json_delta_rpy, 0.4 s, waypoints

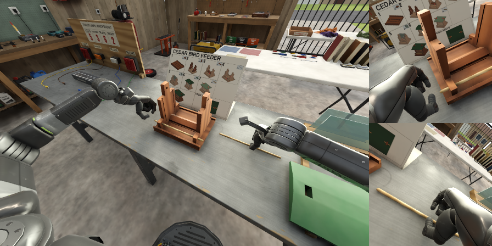R 510 -159 22, 3 10 -99, 97 -26 0, 10, tips 17 30 106, 18 65 108, 7 44 75, -10 40 66, -21 39 59. L 521 315 68, -8 -30 -95, -97 26 0, 8, tips 18 -30 106, 18 -63 108, 7 -43 74, -10 -40 66, -22 -39 59. Base. Head 16 40. Camera 124 24 481, 67 21 -71, 27 -96 -3

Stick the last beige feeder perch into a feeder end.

{"right": {"position": {"x": 0.5, "y": 0.2, "z": -8.1}, "rotation": {"roll": 0.0, "pitch": 0.1, "yaw": -0.5}, "thumb": {"thumb_x": 0.0, "thumb_y": -0.1, "thumb_z": 0.0}, "index": {"index_x": -0.4, "index_y": 0.0, "index_z": -0.1}, "middle": {"middle_x": 0.0, "middle_y": 0.0, "middle_z": 0.1}, "ring": {"ring_x": -0.1, "ring_y": 0.1, "ring_z": -0.6}, "little": {"little_x": 0.3, "little_y": -0.8, "little_z": 0.2}}, "left": {"position": {"x": 0.0, "y": 0.0, "z": 0.1}, "grip": 0.09, "index": {"index_x": -0.3, "index_y": 0.1, "index_z": 0.0}, "middle": {"middle_x": 0.0, "middle_y": -0.1, "middle_z": 0.2}, "ring": {"ring_x": 0.0, "ring_y": -0.5, "ring_z": 0.2}, "little": {"little_x": 0.1, "little_y": 0.0, "little_z": 0.1}}, "base": {"forward": 0.2, "left": 0.2, "turn_left": 0.0}}
